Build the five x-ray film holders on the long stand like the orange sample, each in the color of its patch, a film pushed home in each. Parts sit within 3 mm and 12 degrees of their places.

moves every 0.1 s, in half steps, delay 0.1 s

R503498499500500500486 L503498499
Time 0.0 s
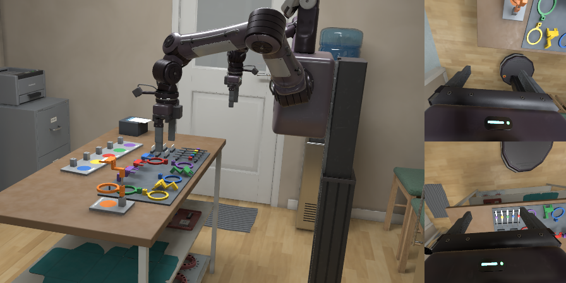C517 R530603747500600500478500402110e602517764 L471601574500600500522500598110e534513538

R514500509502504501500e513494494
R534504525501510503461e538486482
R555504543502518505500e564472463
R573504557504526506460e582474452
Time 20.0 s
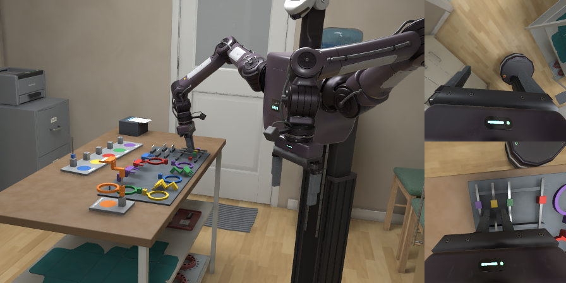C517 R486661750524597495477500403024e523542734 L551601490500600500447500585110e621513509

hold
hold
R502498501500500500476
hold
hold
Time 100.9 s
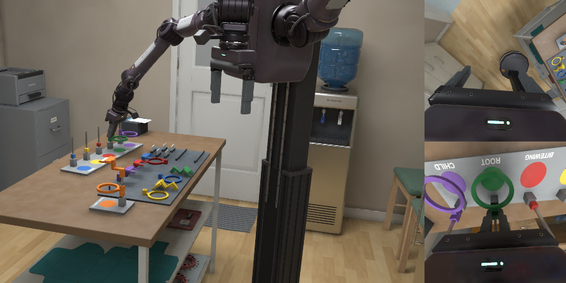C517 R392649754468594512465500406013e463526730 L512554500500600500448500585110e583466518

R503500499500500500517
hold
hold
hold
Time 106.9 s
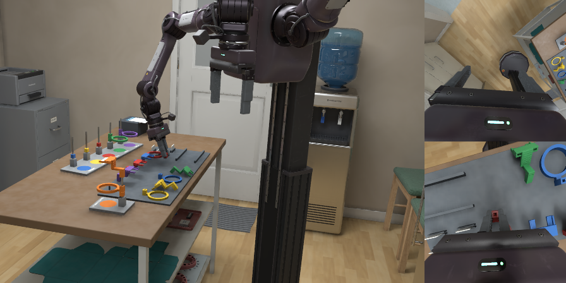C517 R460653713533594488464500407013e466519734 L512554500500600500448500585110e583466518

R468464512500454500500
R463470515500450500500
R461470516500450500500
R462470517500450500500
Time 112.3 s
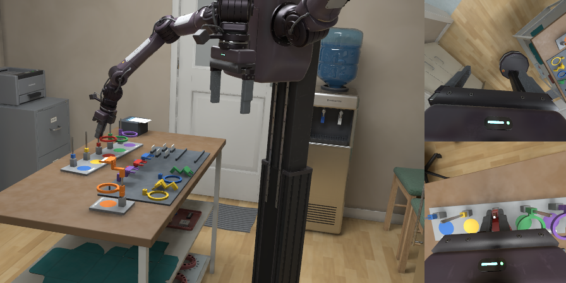C517 R384645733468594512534500594013e459524728 L512554500500600500448500585110e583466518

R504516499
R504502499
hold
hold
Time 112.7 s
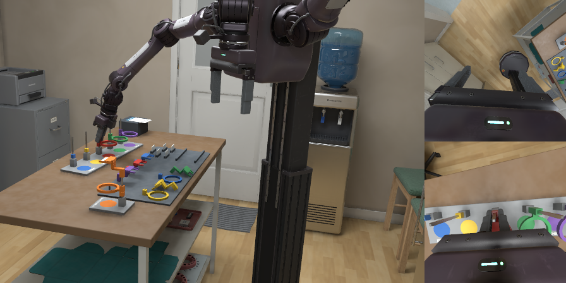C517 R384648733468594512534500594013e458527726 L512554500500600500448500585110e583466518

R503498499500500500517
hold
hold
hold
R502498501
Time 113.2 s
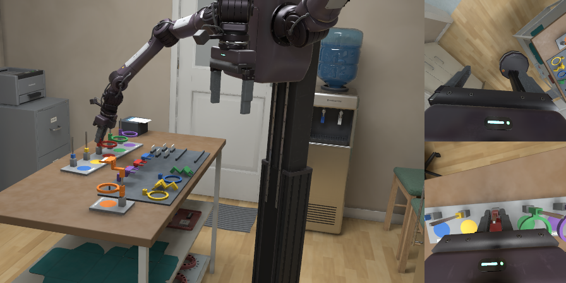C517 R384648733468594512534500594029e458527726 L512554500500600500448500585110e583466518

hold
hold
hold
R503466499
R503432499
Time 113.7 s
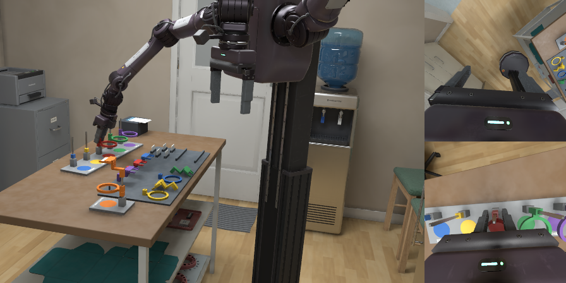C517 R384648733468594512534500594030e458528726 L512554500500600500448500585110e583466518

R506408494
R515404480
R537436447500498500500
R558474414500496500500
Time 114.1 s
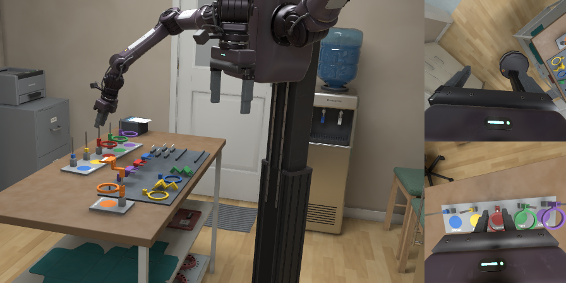C517 R386629729467594512534500594030e464516734 L512554500500600500448500585110e583466518

R565496400
R567504398500498500500
R569506399500496500500
R568506401
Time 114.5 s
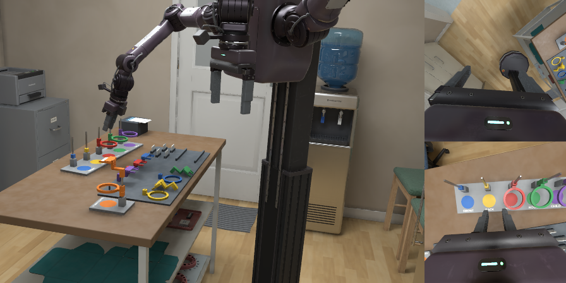C517 R400628707467594512532500595030e467512736 L512554500500600500448500585110e583466518

R567506400498496499500
R567508400
R568510401500496500500
R567514400
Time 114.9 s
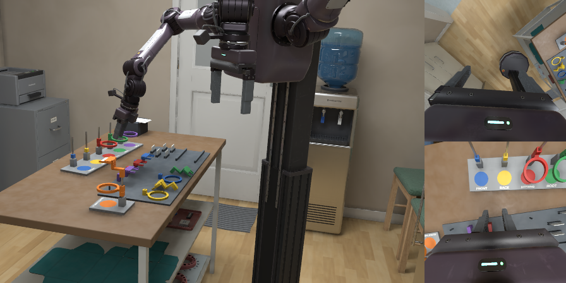C517 R415630685467594510529500596030e464516734 L512554500500600500448500585110e583466518

R566516402501496498500e459548454
R566516402e456552444
R563518403500498500500e457558434
R568522403500496500500
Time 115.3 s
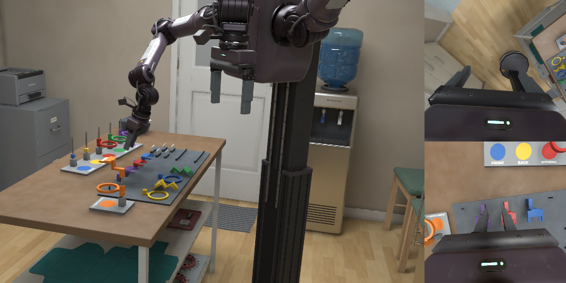C517 R429634663467594510527500596030e456526724 L512554500500600500448500585110e583466518

R566520402
R565522404500498500500
R565524406500496500500
R563526410
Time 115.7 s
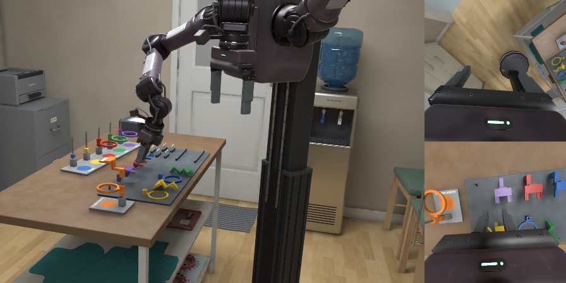C517 R444639641467594509524500597030e449542706 L512554499500600500448500585110e583466518

R550534424500498500500
R536546445
R516548474
R501542498
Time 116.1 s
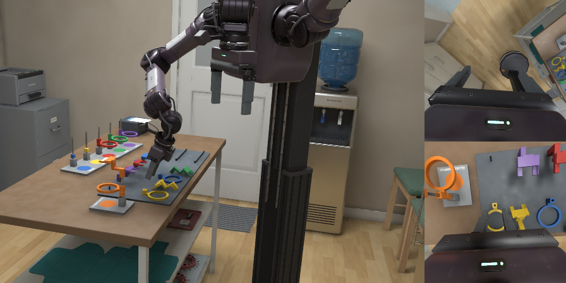C517 R454648626466594509523499597030e451555688 L512555499500600500448500585110e583466518

R496524505
hold
hold
hold
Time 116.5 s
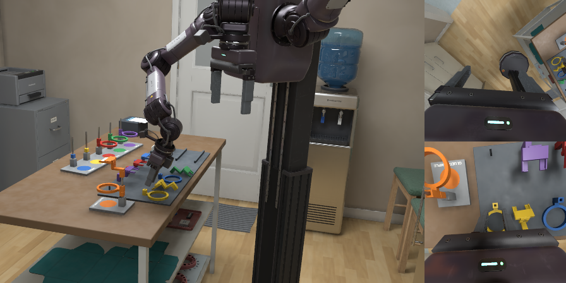C517 R453652626466594508523499597030e451556686 L512554500500600500448500585110e583466518

R492516504498498499500
R485534507
R482534509498500499500
R487528506
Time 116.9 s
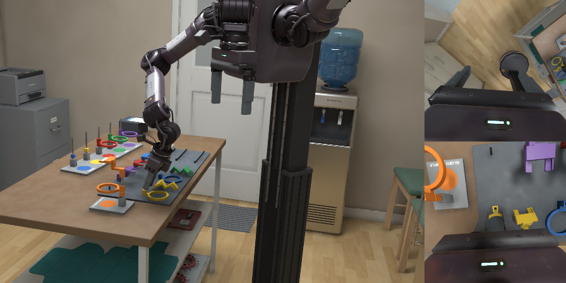C517 R451657626467594508522500598030e451555687 L512554499500600500448500585110e583466518

R490526505
R493522502
R497510501
hold
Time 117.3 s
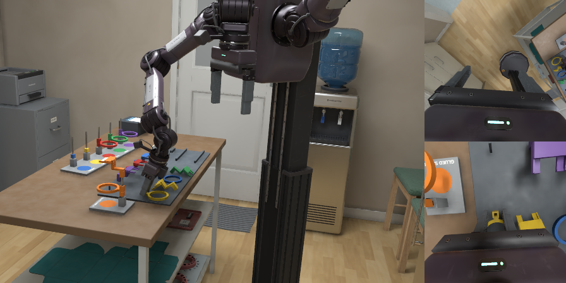C517 R448662627467594507522500597030e451555686 L512554499500600500448500585110e583466518

hold
R501500503500500500470
hold
hold
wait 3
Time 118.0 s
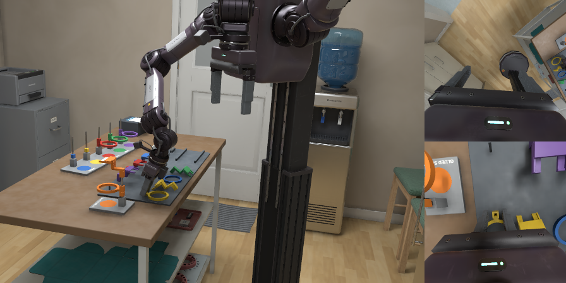C517 R448663627467594507522500597030e451555686 L512554499500600500448500585110e583466518

hold
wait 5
R501500504
hold
hold
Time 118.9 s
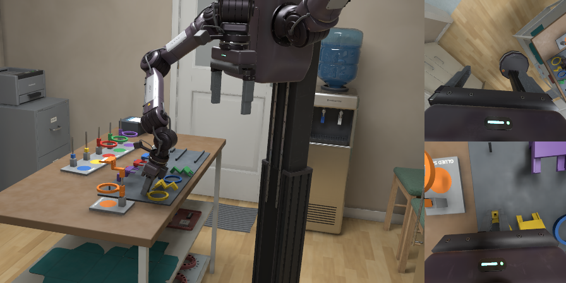C517 R448663627467594507522500597013e451555686 L512554499500600500448500585110e583466518

hold
R501474503
R498448506
R488434515e485472524
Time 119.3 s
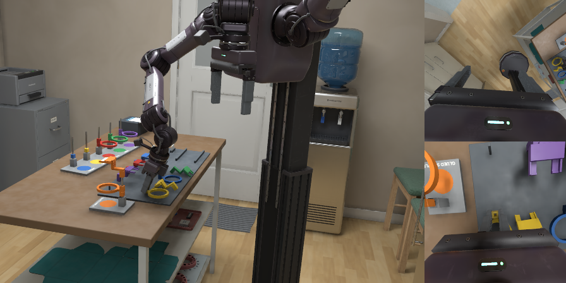C517 R448659627467594507522500598013e451555687 L512554499500600500448500585110e583466518

R476430532
R456436554500502500500
R439446572500504500500
R434448581500504500500
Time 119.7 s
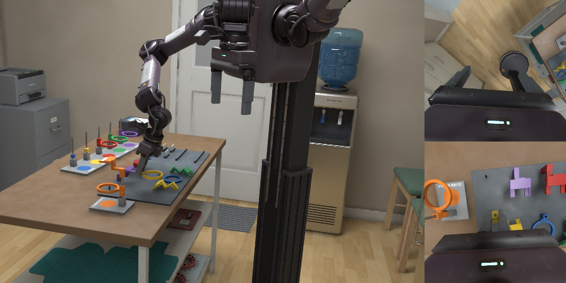C517 R443646634467594507523501597013e448546697 L512554499500600500448500585110e583466518

R431448582500504500500
R432450580
R434454581500502500500
R431456582500504500500
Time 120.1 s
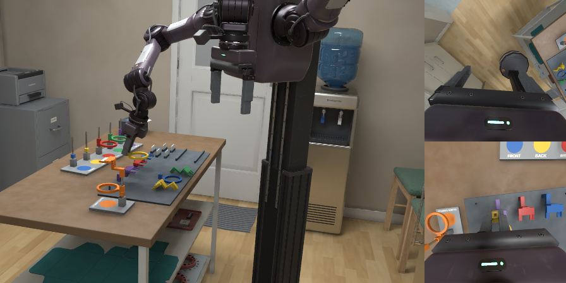C517 R425633654467594508525500597013e450533714 L512554500500600500448500585110e583466518

R429460583500504500500
R428466585500504500500
R428472585499504502500
R428476585501504503500
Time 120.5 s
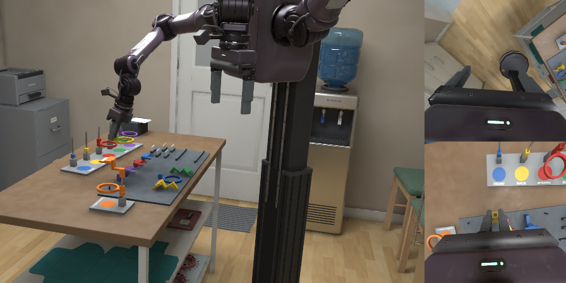C517 R409625673468594509529501596013e456522726 L512554500500600500448500585110e583466518

R427482587502504501500
R427488589500504500500
R427490587499504502500
R430492586499504502500
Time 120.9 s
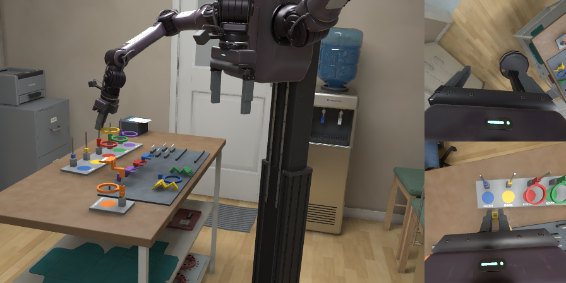C517 R392622692468594510531500595013e460517730 L512554500500600500448500585110e583466518

R431494582500504500500
R442502569
R456512553502502501500
R477526530
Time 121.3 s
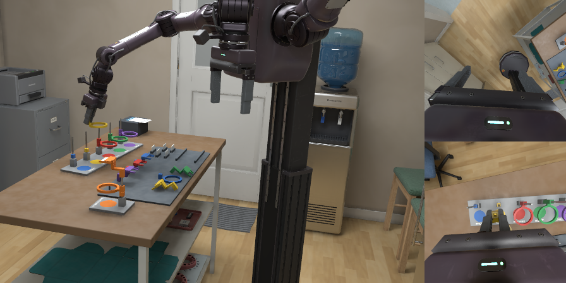C517 R377622709468594511534501594013e459518729 L512554500500600500448500585110e583466518

R495532509e483512481
R502520501
hold
hold
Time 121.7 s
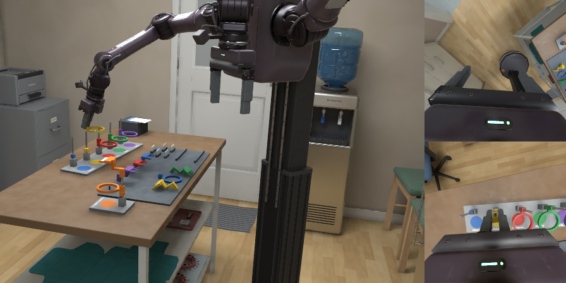C517 R375628711468594512534500594013e457521726 L512554500500600500448500585110e583466518

R504498499
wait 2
R503498497
R503496497
R503496497
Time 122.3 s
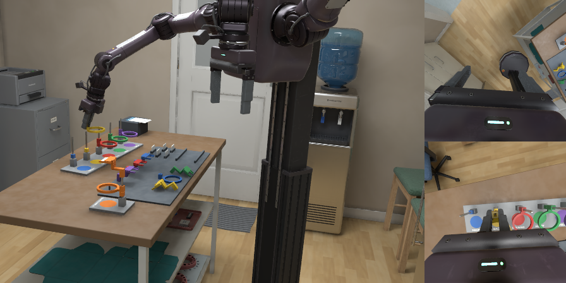C517 R375628711468594512534500594013e457521726 L512554500500600500448500585110e583466518

hold
hold
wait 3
R504508501
R506518502500502500500
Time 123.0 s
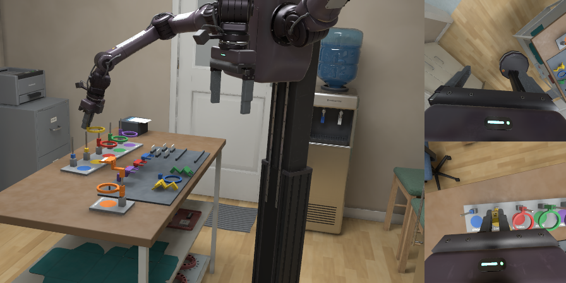C517 R375627711468594512534500594013e457521726 L512554500500600500448500585110e583466518

R506522500
R504522499
R502530501
R504542499
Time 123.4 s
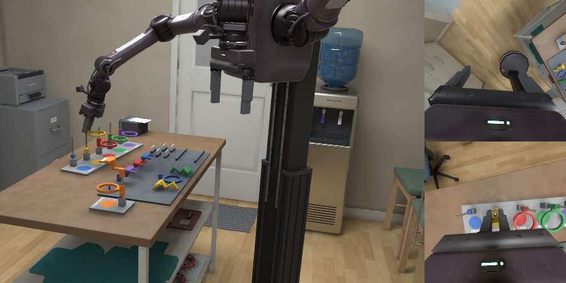C517 R376632711468594512535500594013e456523725 L512554500500600500448500585110e583466518

R503550499
R503552499
R503546499
R504534501
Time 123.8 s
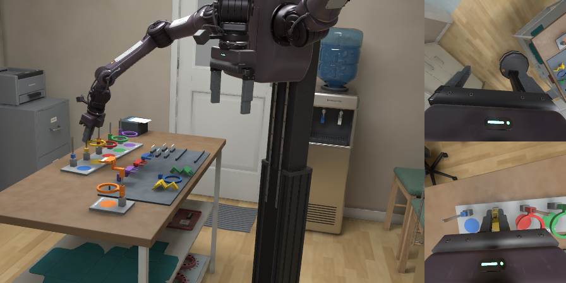C517 R376644711468594512535500594013e453529720 L512554500500600500448500585110e583466518

R502516501
hold
hold
hold
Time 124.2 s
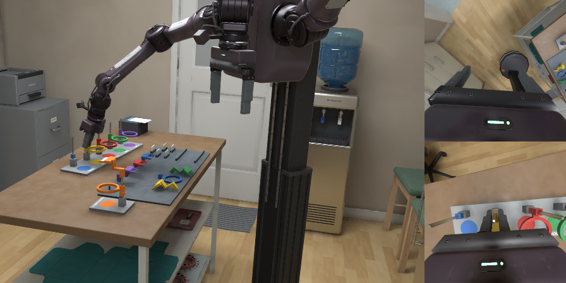C517 R376649711468594512535500594013e452532717 L512554500500600500448500585110e583466518

R503498499500500500517
hold
hold
hold
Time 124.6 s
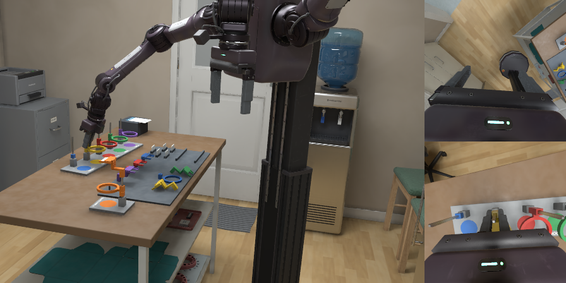C517 R376649711468594512535500594013e452532717 L512554500500600500448500585110e583466518

hold
hold
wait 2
R502468501
R504434499
